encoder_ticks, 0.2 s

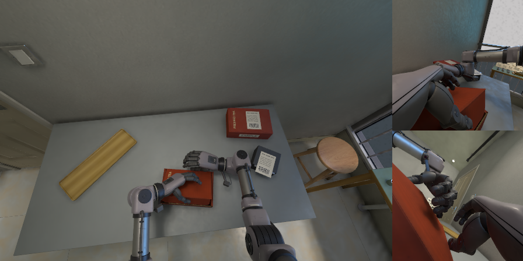R joints 14 -4 61 88 -82 -96, 434 33 110, 0 80 -60, 18 59 79, 39, tips 14 21 124, 23 74 125, 5 74 125, -13 75 122, -34 75 110. L joints -16 -11 112 52 -78 -25, 322 13 144, -25 -69 -68, -86 48 -18, 73, tips 16 -1 125, 24 -89 125, 5 -89 125, -15 -89 122, -37 -88 109. Torso joints 592. Base. Head 0 63. Camera 223 0 905, 45 0 -89, 0 -100 0
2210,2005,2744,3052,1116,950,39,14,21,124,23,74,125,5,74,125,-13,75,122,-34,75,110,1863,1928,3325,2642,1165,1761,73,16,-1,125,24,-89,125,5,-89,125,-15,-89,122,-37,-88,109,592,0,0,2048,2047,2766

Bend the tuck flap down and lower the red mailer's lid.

2206,2005,2744,3052,1116,953,50,19,9,125,23,74,125,5,75,125,-14,74,122,-34,75,110,1874,1931,3311,2648,1170,1752,58,8,-13,124,24,-89,125,5,-89,125,-15,-90,122,-37,-89,109,591,0,0,2048,2048,2766
